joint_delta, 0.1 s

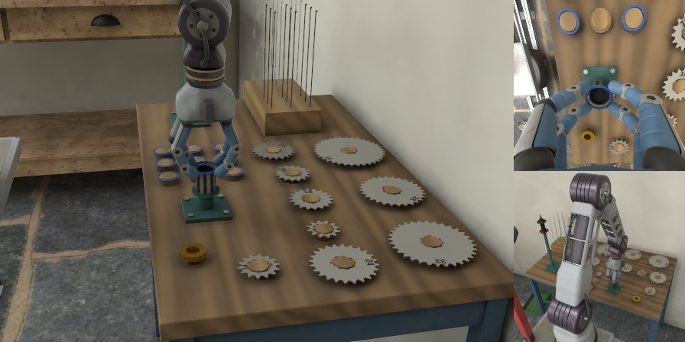R joints 3 24 128 11 29 -11, 727 2 88, -1 9 -100, 100 -3 -1, 26, tips 19 -21 146, 18 21 147, -18 20 146, -18 -21 146. Torso joints 320. Base. Camera 599 -937 519, 20 88 -42, 98 -22 1

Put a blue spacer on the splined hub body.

R500503501501496499485t500503499i500496499m500496499r500504499 B500500500
